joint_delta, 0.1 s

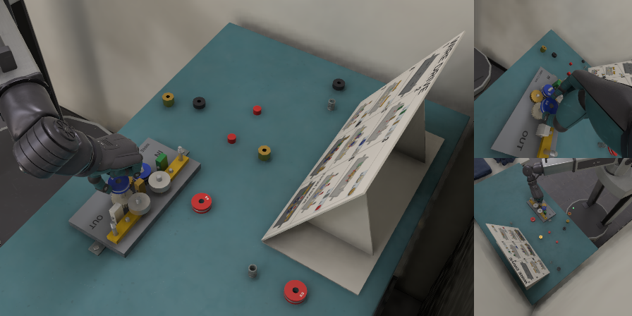R joints 18 84 179 34 -98 -112, 648 -95 79, 0 0 -100, -7 100 0, 13, tips 15 24 122, 15 70 123, 7 32 69, -8 29 64, -17 31 56. Torso joints 703. Base. Camera 1211 -422 890, -41 48 -77, 75 66 1

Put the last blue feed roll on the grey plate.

R500499500498502499487t501519494i503481496m500500500r500500499l500500500 B500500500
